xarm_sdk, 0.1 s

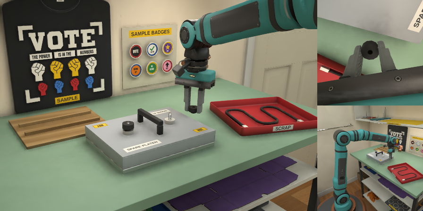R 701 -63 66, 0 0 -100, 88 48 0, 29. Camera -69 590 432, 78 -53 -34, -56 -83 2
arm.set_servo_cartesian([701.1, -63.5, 65.9, -179.8, -0.1, 118.6])
arm.set_gripper_position(221)

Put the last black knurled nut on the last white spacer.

arm.set_servo_cartesian([697.8, -50.1, 87.7, -179.8, -0.1, 145.1])
arm.set_gripper_position(0)
